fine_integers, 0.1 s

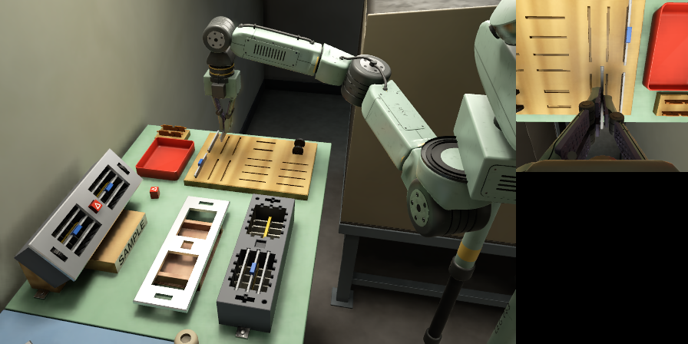R 741 -329 83, 0 0 -100, 100 1 0, 3. Base. Camera 428 666 706, 18 -78 -61, -98 -21 -2
74131,-32910,8311,22125,22247,44,294,0,0,0

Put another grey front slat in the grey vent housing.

71364,-28547,10011,22262,22385,27,4,-13,5,0
